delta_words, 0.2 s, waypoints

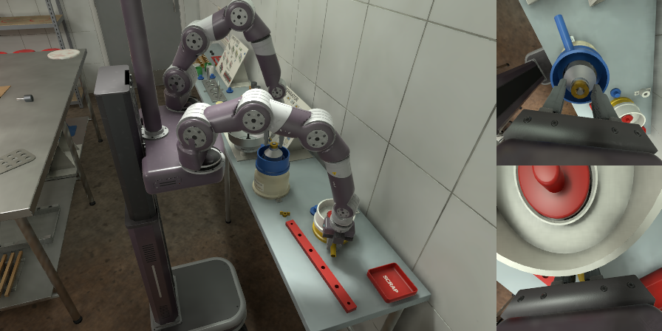R 304 866 735, 2 99 14, 98 1 -17, 19. L 109 661 1077, 0 100 0, 97 0 -23, 48. Base. Camera 1688, 1 58 81, 100 -1 0

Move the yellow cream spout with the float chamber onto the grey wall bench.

R down 2 tipaway 0 close 19 L down 3 tipaway 0 B500500500
